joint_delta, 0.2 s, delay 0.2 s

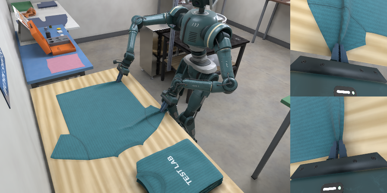R joints 84 31 -122 82 -125 41 -103, 587 -194 821, 48 0 -88, -1 -100 -1, 6. L joints 23 49 -47 108 29 -67 48, 476 260 823, 48 -1 -87, 0 -100 0, 3. Torso joints 443. Base. Camera 1114 1113 1751, -40 -68 -61, -87 50 2

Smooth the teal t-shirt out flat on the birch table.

R516519497552505529508495 L487523506541516476511497 B500500500
